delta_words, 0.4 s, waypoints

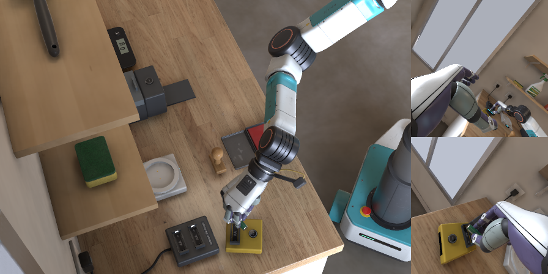R 38 1354 648, -13 99 -10, -73 -16 -67, 7, tips 16 36 122, 23 58 122, 7 57 122, -8 29 64, -17 31 56. L 469 1135 573, -89 16 42, 44 9 89, 93, tips 15 10 122, 21 -103 119, 4 -105 123, -13 -106 119, -28 -102 98. Camera 1435, -3 84 55, 100 3 0

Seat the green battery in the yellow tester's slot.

R left 6 down 9 near 8 tipaway 1 cw 29 tipright 6 close 7t501526487i498487495m498487493r500500499l501500501 L right 0 tipaway 0
